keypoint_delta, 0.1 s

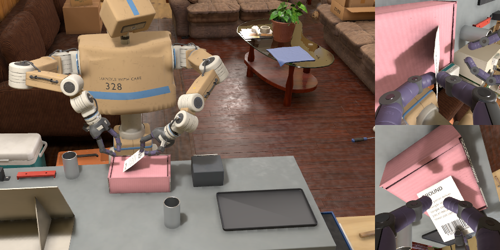R -280 1001 1448, 46 89 -7, 49 -18 85, 13, tips 0 -15 146, 0 15 147. L -168 992 1437, -70 69 21, -71 -71 -3, 0, tips 0 6 145, 0 -8 146. Base. Camera 1142, 0 52 85, 100 0 0

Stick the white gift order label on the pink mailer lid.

R536509502498500496502498503t500500500i500500500 L513517501499500500499501500t500498499i500504499 B500500500
